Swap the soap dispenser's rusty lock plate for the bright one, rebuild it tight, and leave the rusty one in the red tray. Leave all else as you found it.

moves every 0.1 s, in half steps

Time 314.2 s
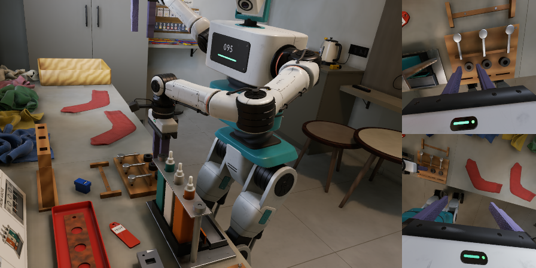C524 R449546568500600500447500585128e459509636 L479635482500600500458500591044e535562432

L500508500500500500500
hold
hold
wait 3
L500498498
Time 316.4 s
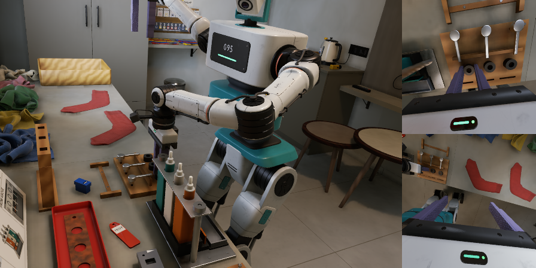C524 R449546568500600500447500585128e459509636 L480642482500600500458500591031e535566432

L500500500500500500468
hold
L500496500
L500476500
L500452498500494502500
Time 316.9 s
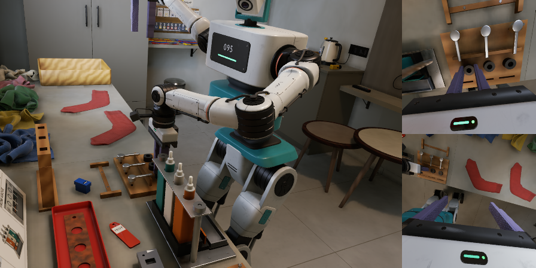C524 R449546568500600500447500585128e459509636 L480640482500600500458500591030e535565432

L503430490500466500500
L506416483500434500500
L509418477502412498500
L510426473502400498500
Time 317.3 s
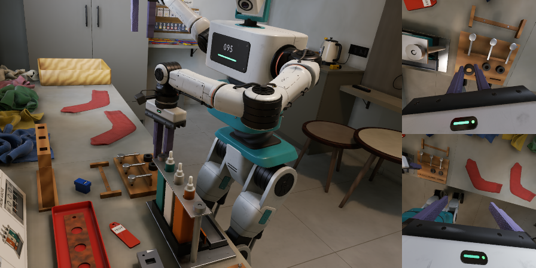C524 R449546568500600500447500585128e459509636 L481623479499600500423499563030e538558429

L510428471500396498500
L510428473500396500500
L510428473500396500500
L510430471500396498500
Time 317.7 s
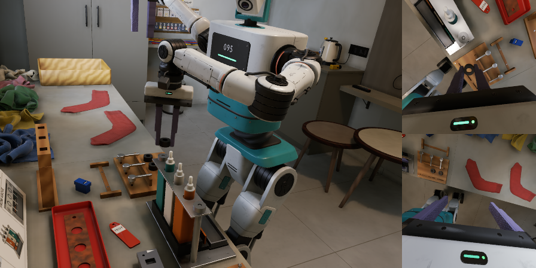C524 R449546568500600500447500585128e459509636 L483609473499600500400499498030e541551426

Re498500500 L510432469502396498500e517456490
L510438467500396500500e528440488
L514450459500396500500e532452488
L515460452500396500500e536472487
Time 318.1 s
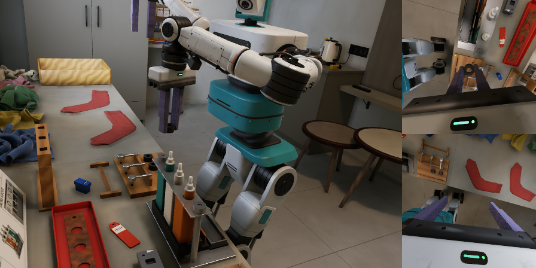C524 R449546568500600500447500585128e459509636 L485593465500600500439500421030e547541424

L518474444502396500500
L521484436500396500500
L523492431500396500500
L524498427500396500500
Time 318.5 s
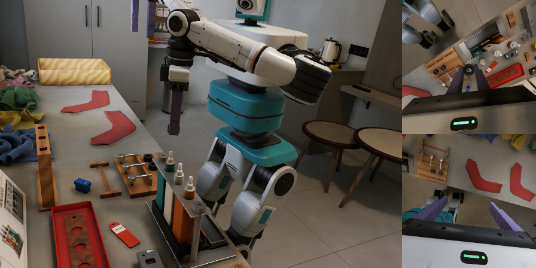C524 R449546568500600500447500585128e459509636 L490588451499600500515500401030e557539420

L524502425500396500500
L524500425500396500500
L524500427500396500500e543494494
L524500427500396500500
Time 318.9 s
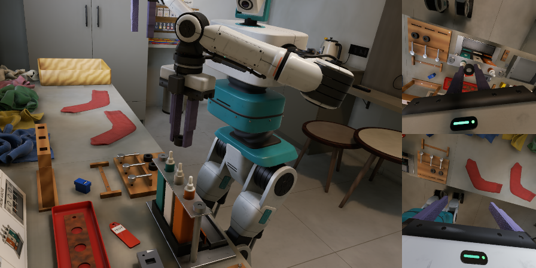C524 R449546568500600500447500585128e459509636 L495589434499600500582501442030e567539418

L524500427500396500500
L524502427500396498500
L522504430500396498500
L518508440500396500500
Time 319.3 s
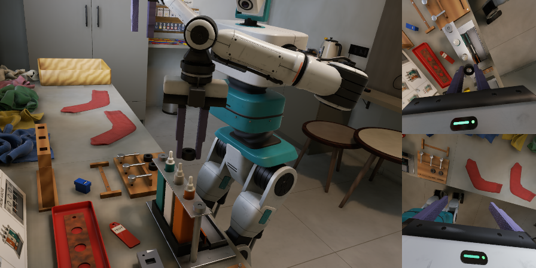C524 R449546568500600500447500585128e459509636 L500589420500600501600500509030e573539417

L514520457500398500500
L509532475500398500500
L504538488500396500500e510506499
L501542496500402500500e510508499
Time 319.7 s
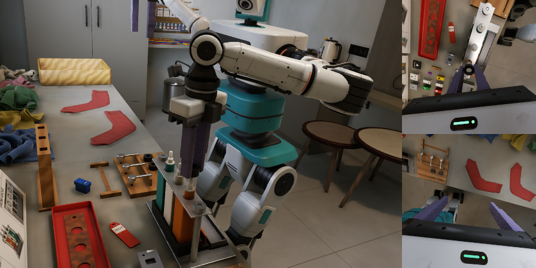C524 R449546568500600500447500585128e459509636 L502595411500600500555500584030e576541417

L500540500500434500500e508512499
L500534502500468500500e506512499
L500518500e500504500
L500506500
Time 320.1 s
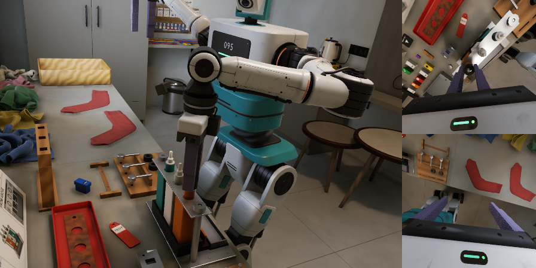C524 R449546568500600500447500585128e459509636 L502602411500600500525500597030e577543417

hold
hold
L500502500
L498504500
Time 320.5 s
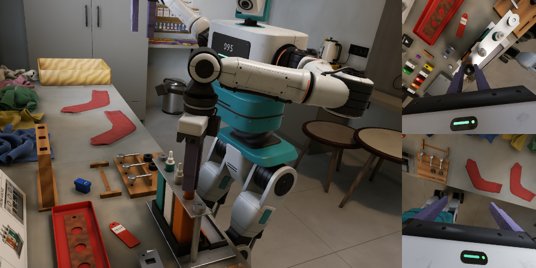C524 R449546568500600500447500585128e459509636 L502603411500600500525500597030e577543417

L498506500
L500506500500508500500
L500504500500548500500
L500502500500592500500
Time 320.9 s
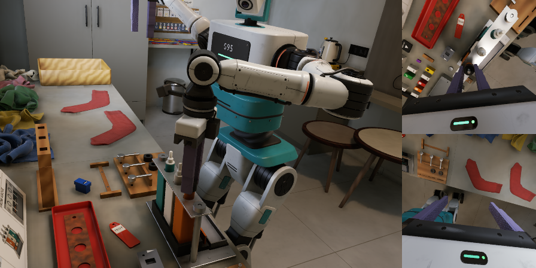C524 R449546568500600500447500585128e459509636 L502604411500600500533500594030e577544417

L500502500498612500500
L500502500498616500500
L502502500500616500500
L500502500500616500500e504496501
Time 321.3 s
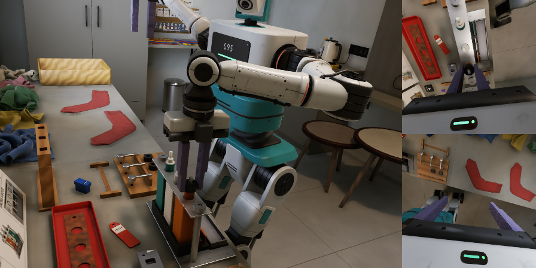C524 R449546568500600500447500585128e459509636 L502604411500600500596500527030e577545417

L500502500498616500500
L500502500498616500500
L500502500500616500500
L500502500500616500500
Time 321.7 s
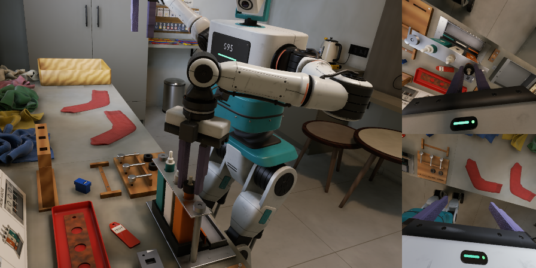C524 R449546568500600500447500585128e459509636 L502605411500600500582500443030e577545417

L498502500500616500500
L498500500498616500500e504498501
L500500500500616502500
L500500498500616502500
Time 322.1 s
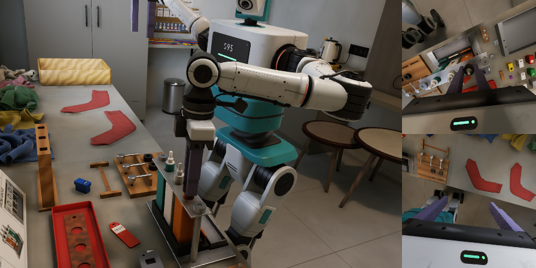C524 R449546568500600500447500585128e459509636 L502605411500600500507500400030e577545417

L498500498500616500500
L498500500498616500500
L498500500498616502500e504496501
L500500500498616502500
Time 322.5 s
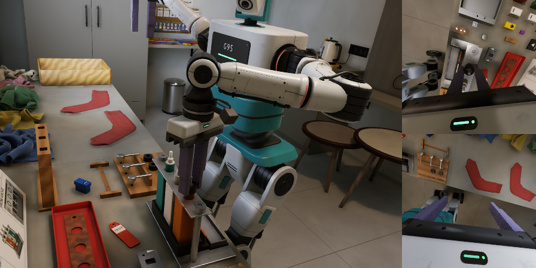C524 R449546568500600500447500585128e459509636 L502605411500600500435500424030e577545417

L498500498498616500500
L498500498498616500500
L498500500498616502500
L498500500498616502500
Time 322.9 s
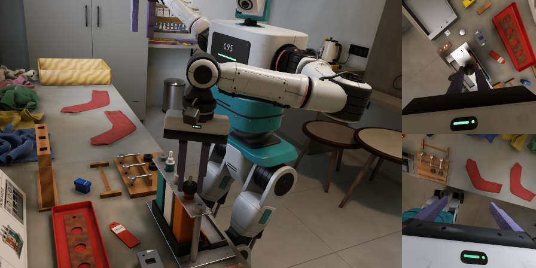C524 R449546568500600500447500585128e459509636 L502605411500600500401500514030e577546417

L498500500498616500500e502496500
L498500500500616500500
L500500500500616500500
L500500500498608500500
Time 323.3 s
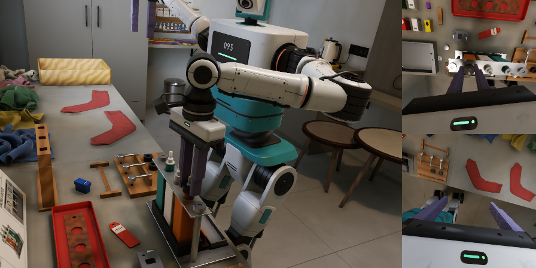C524 R449546568500600500447500585128e459509636 L502605411500600500449500586030e576546417

L500500500498568502500
L500500500500524502500
hold
hold
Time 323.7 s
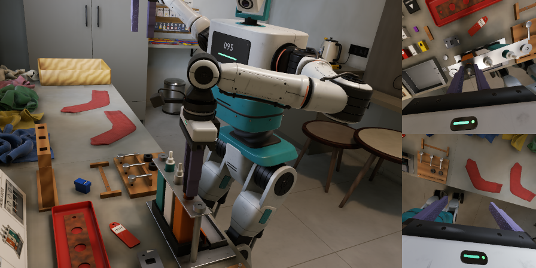C524 R449546568500600500447500585128e459509636 L502605411500600500477500597030e577546417

L498500500498500500511
hold
hold
L500500498
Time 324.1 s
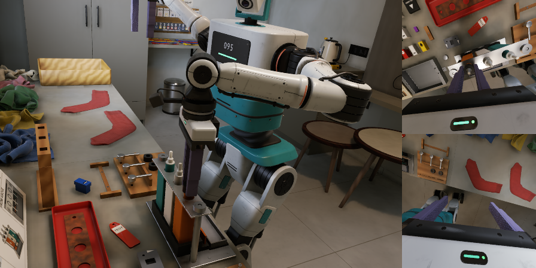C524 R449546568500600500447500585128e459509636 L502605412500600500477500597030e576546417

hold
hold
L500500500500492500500
L500500500502450500500
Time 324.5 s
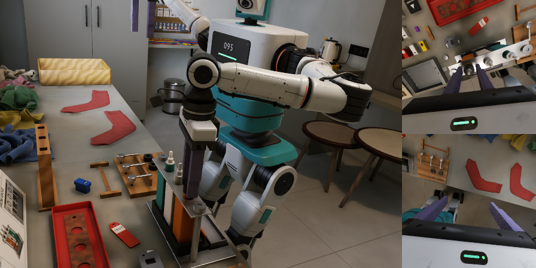C524 R449546568500600500447500585128e459509636 L502605411500600500474500597041e577546417

Re502500500 L500500502502406500500e502494500
L500500500500388500500
L500500500500386500500
L502500500502386500500
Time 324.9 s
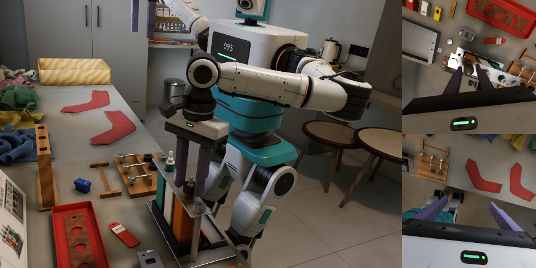C524 R449546568500600500447500585128e459509636 L502605411500600500413500550041e577545417

L502500500502384500500
L500500500500384500500
Re502500500 L498500500500384500500e502494500
L500500500500386502500
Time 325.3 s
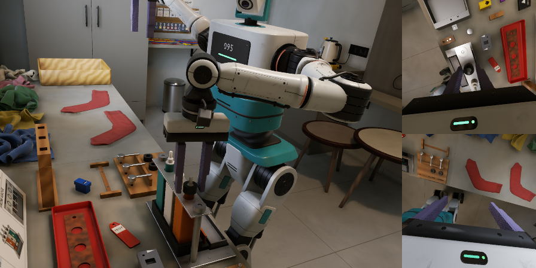C524 R449546568500600500447500585128e459509636 L502605411500600500407500464041e577545417

L500500500500386502500
L500500500502384500500
L500500500502384500500
L500500500502384500500
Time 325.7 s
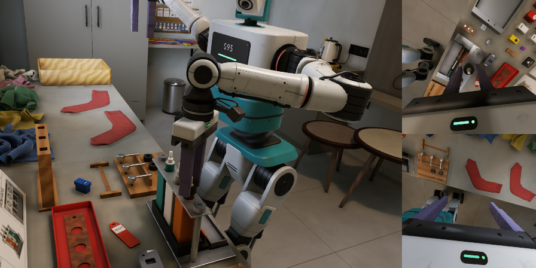C524 R449546568500600500447500585128e459509636 L502605411500600500469500405041e577545417

L500500500500384500500e504496501
L500500500500386500500
L500500500500386500500
L500502500500384500500
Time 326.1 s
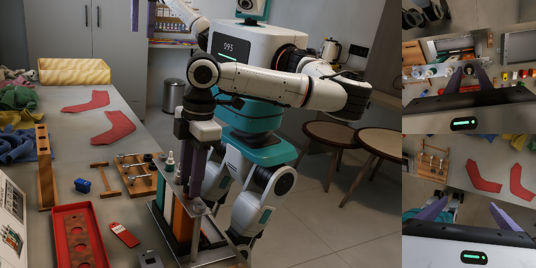C524 R449546568500600500447500585128e459508636 L502605411500600500553500415041e577545417

L500500500500384502500e504496501
L500500500502386502500
L500500500502386500500
L500500500502384500500
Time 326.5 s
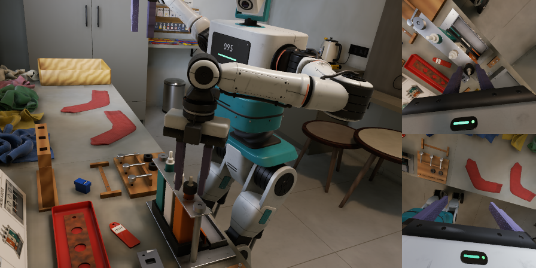C524 R449546568500600500447500585128e459509636 L502605411500600500599500488041e577545417

L500500500500384500500
L500500500500384500500e502496500
L500500500502384500500
L500500500502386500500
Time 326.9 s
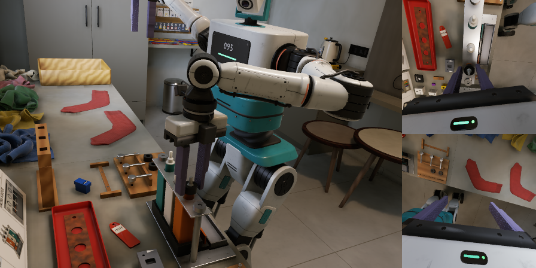C524 R449545568500600500447500585128e459508636 L502605411499600500579500561041e577545417

L500500500500394500500
L500500500500434500500
L500500500500476500500
hold
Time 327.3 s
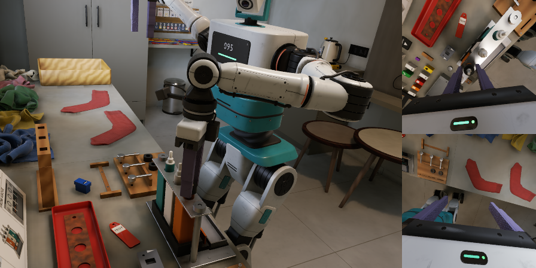C524 R449546568500600500447500585128e459508636 L502605411500600500528500596041e577545417

hold
L500500500500502500460
hold
hold
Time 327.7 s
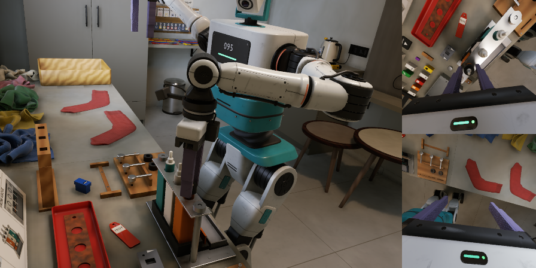C524 R449546568500600500447500585128e459508636 L502605411500600500528501596041e577545417

hold
hold
hold
L500500500500508500500
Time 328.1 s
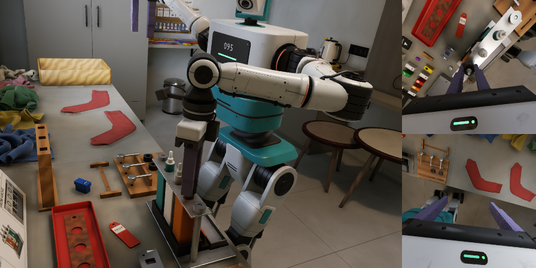C524 R449546568500600500447500585128e459508636 L502605411500600500528501596031e577545417

L500500500500550500500e502496500
L500500500500594498500
L500500500500612498500
L500500500498614500500
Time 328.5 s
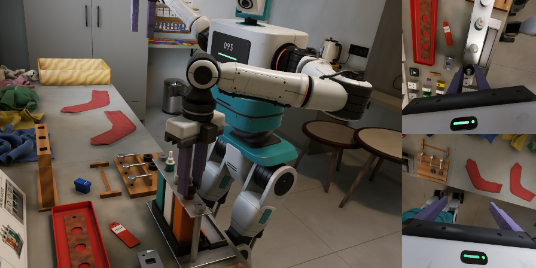C524 R449546568500600500447500585128e459508636 L502605411500600500570500572031e577545417

L502500500498614500500
Re502500500 L500500498498616500500e502496500
L500500498498616500500
L500500498498616500500
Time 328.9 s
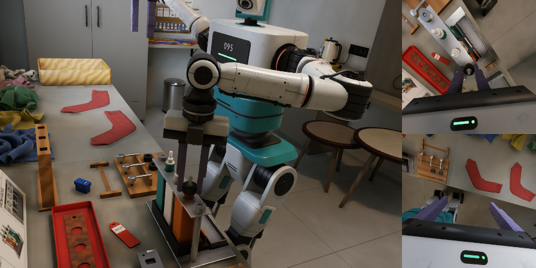C524 R449546568500600500447500585128e459508636 L502605411500600501598500481031e577545417

L500500500498616500500
L500500500498616500500
L500500500498616500500
L498500498498616502500e502496500
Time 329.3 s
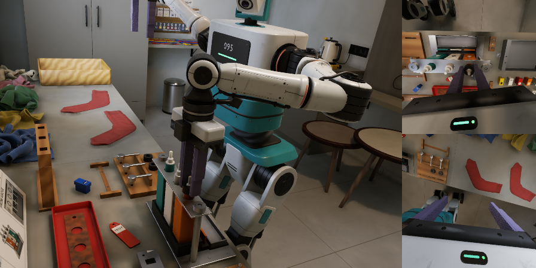C524 R449546568500600500447500585128e459508636 L502605412500600501547500412031e577546417

L498500498498616502500
L498500498498616500500
L500500500498616500500
L500500500498616502500
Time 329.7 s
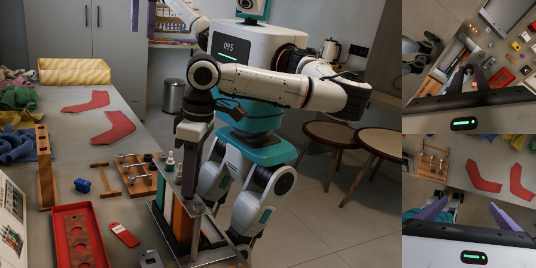C524 R449546568500600500447500585128e459508636 L502606412500600501461501408031e577545417

L498500498498616502500
L498500498498616500500e498494502
L498500498498616502500
L498500500498616502500
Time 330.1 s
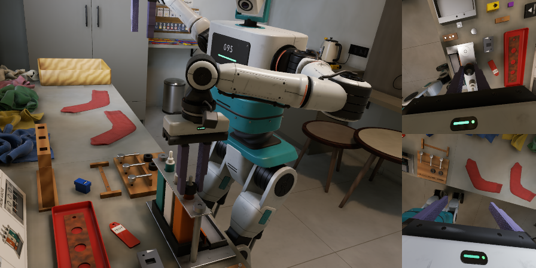C524 R449546568500600500447500585128e459509636 L502606411501600501404501472031e576545417

L498500500498616502500
L498500500498616502500
L498500500498616502500
L498500500500616502500e502494500
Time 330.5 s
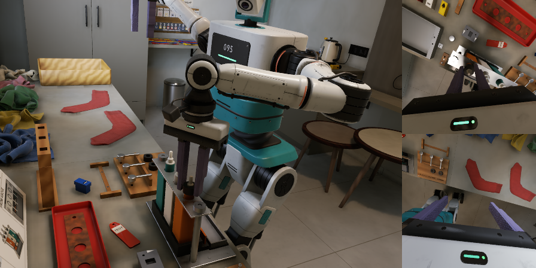C524 R449545568500600500447500585128e459509636 L502606411501600500418501557031e576546417

L500500500500616502500
L500500500500606502500
L500500500500566502500
L500500500500524500500
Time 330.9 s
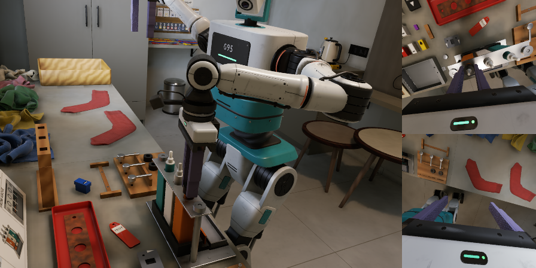C524 R449546568500600500447500585128e459508636 L502606411500600500476500597031e577546417

hold
hold
L500500500500498500510
hold
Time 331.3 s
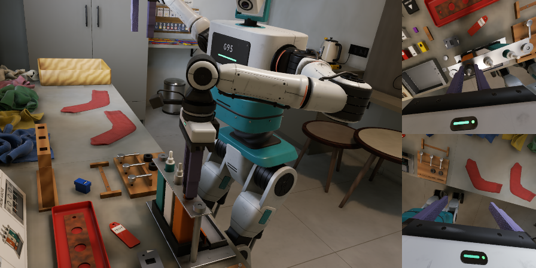C524 R449546568500600500447500585128e459508636 L502606411500600500478500597031e577546417

hold
hold
hold
hold
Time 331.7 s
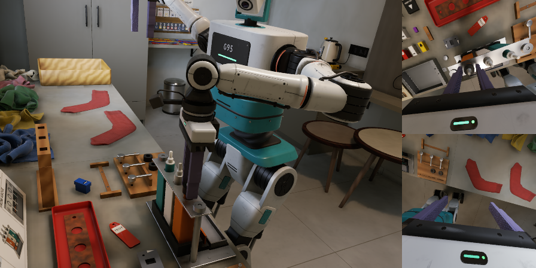C524 R449546568500600500447500585128e459508636 L502606411500600500478500597041e577546417

L500500500500492500500
L500500500500452500500
L500500500500408500500
L500500500500388502500
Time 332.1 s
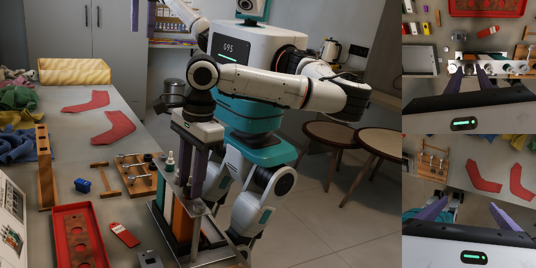C524 R449546568500600500447500585128e459508636 L502606411500600500435500576041e577546417

L500500500500386502500
L500500500502384500500e502496500
L500500500502384500500
L500500500502386500500
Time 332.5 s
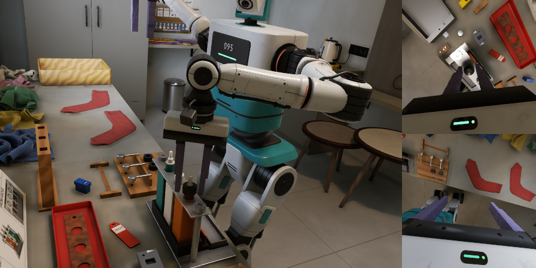C524 R449546568500600500447500585128e459508636 L502606411500600500400500498041e577545417

L500500502502386500500
Re502500500 L500500500500384500500e500494500
L500500500500384500500
L500498500500384502500
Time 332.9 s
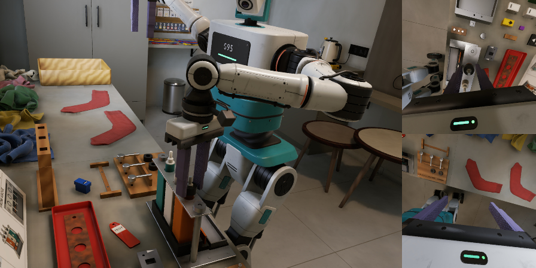C524 R449546568500600500447500585128e459508636 L502606411500600500438500422041e577545417

L500500500500384502500
L500502500502386500500
L500500500502386500500
L500500500500384500500e502496500
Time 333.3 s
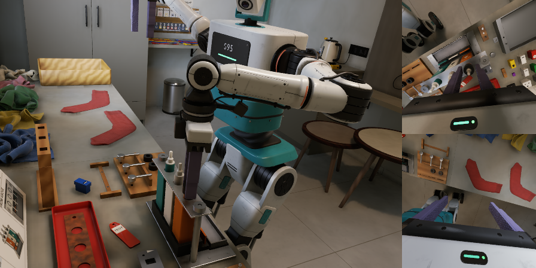C524 R449546568500600500447500585128e459508636 L502606411500600500510500401041e577546417

Re494506497 L500500500500384500500
L500500500500384500500
L500500500502384500500
L500500500502386500500e504496501
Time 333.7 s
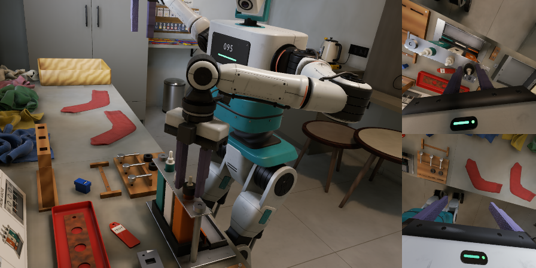C524 R449546568500600500447500585128e459509636 L502606411500600500589500455041e577546417

L500500500500386500500
L500500500500384500500
L500500500500384500500
L500500500500384500500e502496500
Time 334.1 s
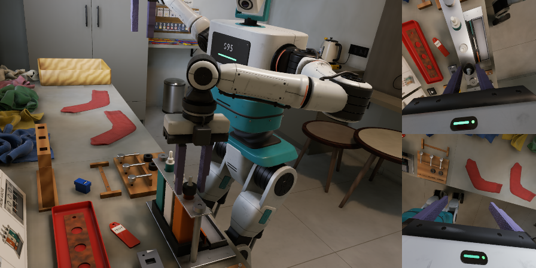C524 R449546568500600500447500585128e459509636 L502606411500600500591500541041e577545417

L500500500500386500500
L500500500502386500500
L500502500502392500500
L500500500500434500500
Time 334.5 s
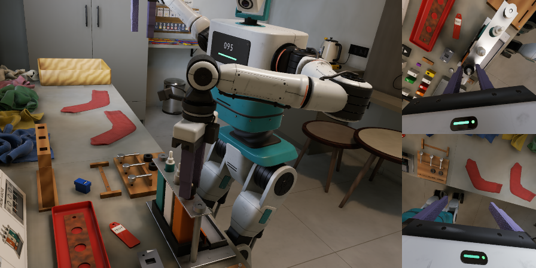C524 R449546568500600500447500585128e459509636 L502606411500600500534500594041e577545417

L500498500500478500500
hold
L500500500
L500500500500500500460
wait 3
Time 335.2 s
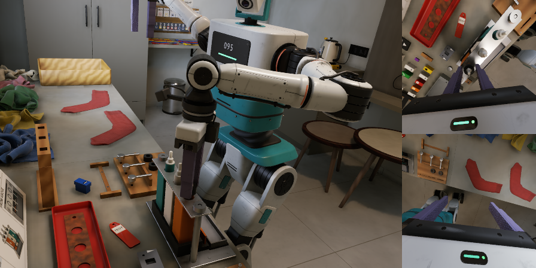C524 R449546568500600500447500585128e459509636 L502606411500600500529500596041e577545417

hold
hold
L500500500500508500500
L500500500500550500500
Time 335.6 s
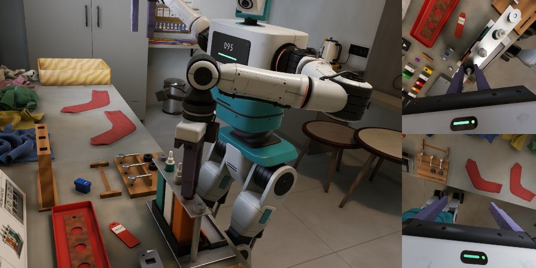C524 R449546568500600500447500585128e459509636 L502606411500600500532500595031e577545417

Re502500500 L500500500500594500500e502494500
L500502500498612500500
L500502500498614500500
L498502500500614500500
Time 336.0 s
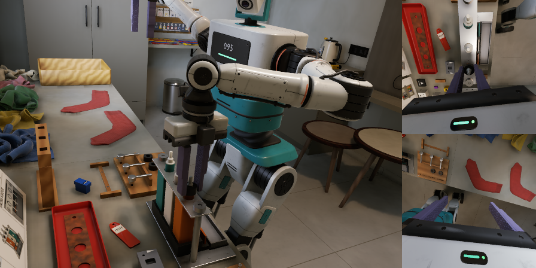C524 R449546568500600500447500585128e459508636 L502606411500600500590500544031e577545417

L498502498500614500500
L500502500498616502500
L500502500498616502500
Re502500500 L498500498498616500500e502496500
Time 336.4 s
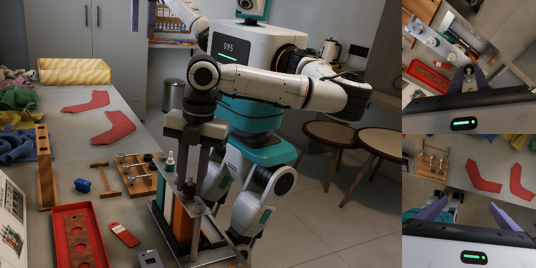C524 R449546568500600500447500585128e459508636 L502606412500600500591500459031e577546417

L498500498500614500500
L500502500500614500500
L500502500498616502500
L500502500498616502500
